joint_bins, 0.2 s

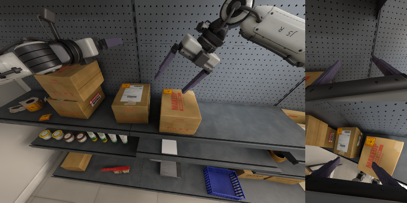R joints 101 31 -77 84 -70 82 51, 522 -42 1152, 9 49 -87, 10 -87 -48, 128. L joints 94 66 -81 119 25 -46 -97, 636 250 1270, 98 -16 -8, -14 -97 22, 128. Torso joints 396. Base. Head 5 41. Camera 154 7 1373, 75 6 -66, 8 -100 0

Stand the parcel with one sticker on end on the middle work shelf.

129 128 128 128 128 128 128 255 134 127 125 124 174 106 98 255 127 128 128 128 128 128
